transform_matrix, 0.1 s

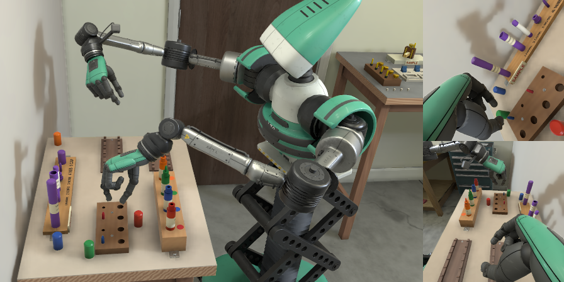R 530 -270 186, -48 31 -82, 53 85 0, 21, tips 15 22 124, 15 72 126, 7 43 74, -10 40 66, -22 39 60. L 667 113 115, 26 24 -94, -85 52 -10, 8, tips 15 -31 124, 15 -64 125, 6 -43 74, -10 -40 66, -22 -39 60. Base. Camera 956 1001 843, -45 -73 -51, -88 47 9
right matrix: -0.695 0.533 -0.483 0.530 0.436 0.846 0.306 -0.270 0.572 0.003 -0.820 0.186; gripper: 0.021; thumb: 0.015 0.022 0.124; index: 0.015 0.072 0.126; middle: 0.007 0.043 0.074; ring: -0.010 0.040 0.066; little: -0.022 0.039 0.060
left matrix: -0.468 -0.846 0.257 0.667 -0.818 0.524 0.237 0.113 -0.335 -0.099 -0.937 0.115; gripper: 0.008; thumb: 0.015 -0.031 0.124; index: 0.015 -0.064 0.125; middle: 0.006 -0.043 0.074; ring: -0.010 -0.040 0.066; little: -0.022 -0.039 0.060
base: 0.000 0.000 0.000

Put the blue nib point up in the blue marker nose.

right matrix: -0.695 0.532 -0.483 0.530 0.435 0.846 0.307 -0.270 0.572 0.003 -0.820 0.186; index: 0.016 0.073 0.125; ring: -0.010 0.040 0.065; little: -0.021 0.039 0.060
left matrix: -0.466 -0.845 0.264 0.701 -0.818 0.525 0.235 0.135 -0.338 -0.107 -0.935 0.084; index: 0.016 -0.063 0.125; little: -0.021 -0.039 0.059
